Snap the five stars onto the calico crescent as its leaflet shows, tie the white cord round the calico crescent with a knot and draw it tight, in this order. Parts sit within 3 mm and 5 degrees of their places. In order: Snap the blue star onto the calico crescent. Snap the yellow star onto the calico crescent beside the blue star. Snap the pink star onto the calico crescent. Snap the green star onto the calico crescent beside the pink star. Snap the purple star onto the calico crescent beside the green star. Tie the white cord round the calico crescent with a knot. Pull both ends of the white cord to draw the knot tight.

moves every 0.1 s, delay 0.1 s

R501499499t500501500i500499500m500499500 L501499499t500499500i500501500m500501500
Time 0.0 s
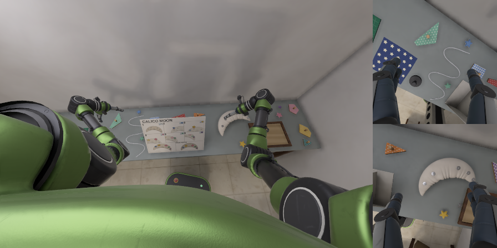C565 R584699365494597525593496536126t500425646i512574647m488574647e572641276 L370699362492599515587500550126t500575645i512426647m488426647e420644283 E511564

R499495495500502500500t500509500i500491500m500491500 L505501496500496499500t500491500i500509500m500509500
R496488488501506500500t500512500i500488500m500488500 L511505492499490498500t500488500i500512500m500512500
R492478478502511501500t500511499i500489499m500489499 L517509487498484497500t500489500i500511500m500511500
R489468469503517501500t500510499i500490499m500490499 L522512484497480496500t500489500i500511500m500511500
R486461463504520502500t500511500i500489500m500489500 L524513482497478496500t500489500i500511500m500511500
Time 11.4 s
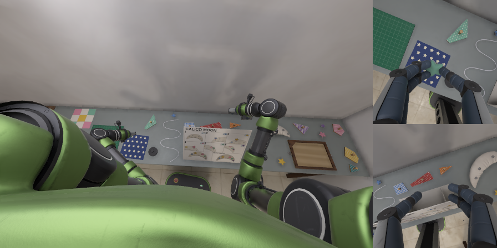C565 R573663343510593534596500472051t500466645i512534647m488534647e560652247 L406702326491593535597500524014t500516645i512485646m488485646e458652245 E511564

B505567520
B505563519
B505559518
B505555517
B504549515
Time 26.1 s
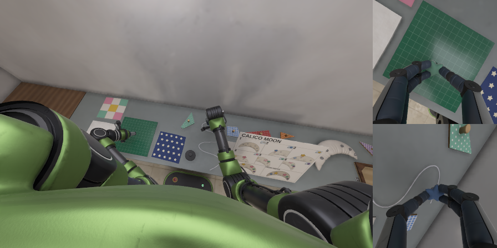C565 R540703347496587548460454579016t500481645i512514647m488514647e553652250 L407702326492593535597500524014t500516645i512485646m488485646e459652245 E511564

R497497489501520514500
R497495490500520514500
R498494490499520514500
R498493491499519514500
R499491492499519515500
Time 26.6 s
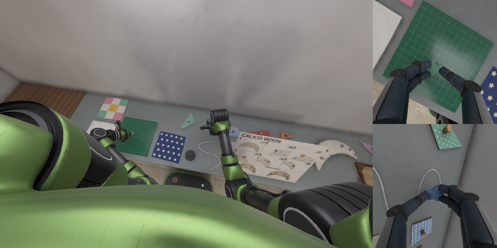C565 R538702343493586551493449586016t500481645i512514647m488514647e554653245 L407702326492593535597500524014t500516645i512485646m488485646e459652245 E511564

R500490493500519515500
R501489493500519515500
R502487494501519515500 Li500514494
R502486495500520514500
R503484496499520514500
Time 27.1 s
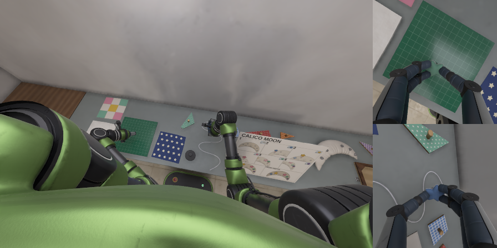C565 R538697341490584553527451583016t500481645i512514647m488514647e555653241 L407702326492593535597500524014t500516645i512485646m488485646e458652246 E511564

R503483497498520513500
R504481498497520513500
R504480498496520512500
R505480498495520512500
R505480498495520511500
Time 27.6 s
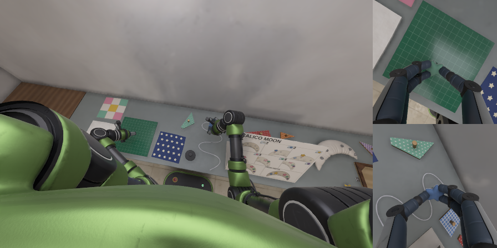C565 R539690340490584553558462572016t500481645i512514647m488514647e556653238 L407702327492593535597500524014t500516645i512485646m488485646e458652246 E511564

R506480498495521511500
R507479499495521510500
R510479500494522509500
R511479501494522508500
R514480502494522507500
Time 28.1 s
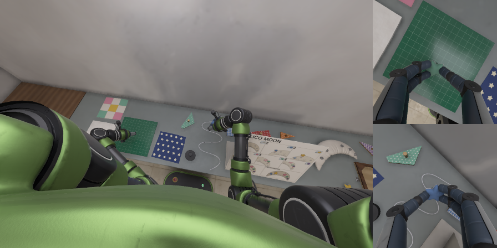C565 R542682340493587549581477554016t500481645i512514647m488514647e556653239 L407702327492593535597500524014t500516645i512485646m488485646e458652246 E511564

R515480502494522507500
R517480502494522506500
R518479502494523506500
R519479503494523505500
R519479503494523505500
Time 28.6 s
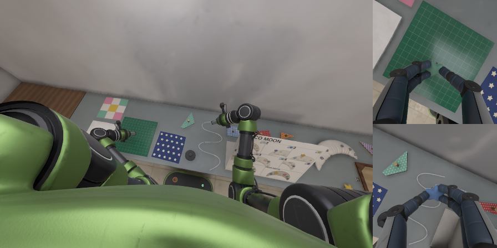C565 R549674341499591542596489527016t500481645i512514647m488514647e557653242 L406702326492593535597500524014t500516645i512485646m488485646e458652246 E511564

R520480503495523505500
R520480503497523504500
R520480503500523504500
R519480502503523503500
R518481502504522503500
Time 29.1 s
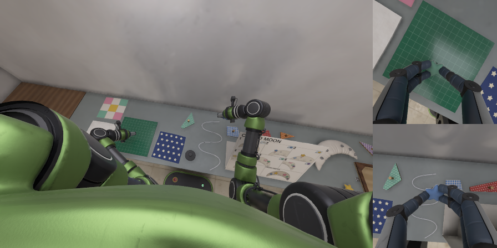C565 R557666342506593537600496495016t500481645i512514647m488514647e558653245 L406702326492593535597500524014t500516645i512485646m488485646e458652245 E511564

R516483501505520503500
R512488501504514502500
hold
hold
hold
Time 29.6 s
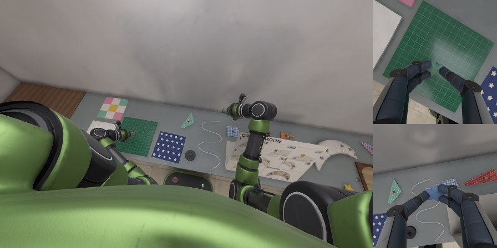C565 R562661343511591539596500473016t500481645i512514647m488514647e558653243 L407702326492593535597500524014t500516645i512485646m488485646e458652246 E511564

hold
R500499499500500500500 L500499499
R500495499e500496501 L500495499e500496500
R500487499e500488501 L500488499e500488500
R500478499e500479501 L500478499e500480500
R500470499e501474503 L500470499e500474500
R500467499e501472503 L500466499e500473500
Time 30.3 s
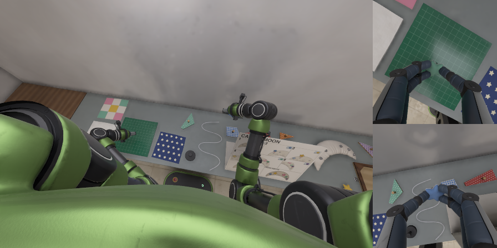C565 R563661343511591539596500473016t500481645i512514647m488514647e558653243 L406701326491593535597500524014t500516645i512485646m488485646e458652245 E511564

R500467499e501472503 L500467499e500473500
R500470499t500513496i500486494e500472502 L500470499e500473500
R500473499e500473500 L500473499e500473500
R500474499e500473500 L500474499e500473500
R500476498e500473498 L500476499e500473500
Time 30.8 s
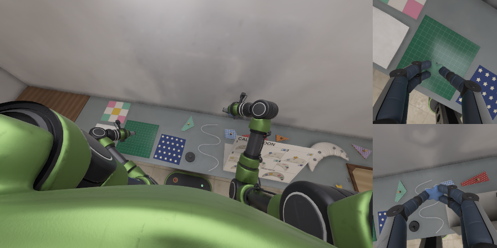C565 R562659343511591539596500473016t500481645i512514647m488514646e558653244 L406700326491593535597500524014t500516645i512485646m488485646e458652246 E511564

R500481498t500514495i500487495m500490496e499475497 L500481499e500475500
hold
hold
hold
hold
